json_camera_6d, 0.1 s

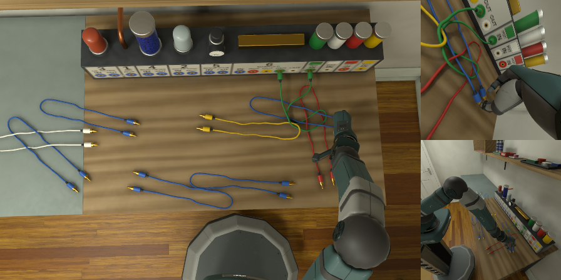R 428 -45 1250, 39 6 92, -2 -100 7, 14, tips 15 27 124, 15 67 125, 6 44 74. Base. Camera 1276, 1 -13 -99
{"arm": {"position": [0.428, -0.045, 1.250], "rotation": [-0.922, 0.045, 0.385, -0.018, -0.997, 0.074], "gripper": 0.014, "thumb": [0.015, 0.027, 0.124], "index": [0.015, 0.067, 0.125], "middle": [0.006, 0.044, 0.074]}, "base": [0.000, 0.000, 0.000]}

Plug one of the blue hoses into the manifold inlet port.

{"arm": {"position": [0.429, -0.044, 1.254], "rotation": [-0.931, 0.018, 0.365, 0.010, -0.997, 0.074], "gripper": 0.009, "thumb": [0.015, 0.032, 0.124], "index": [0.015, 0.062, 0.125], "middle": [0.006, 0.044, 0.074]}, "base": [0.000, 0.000, 0.001]}
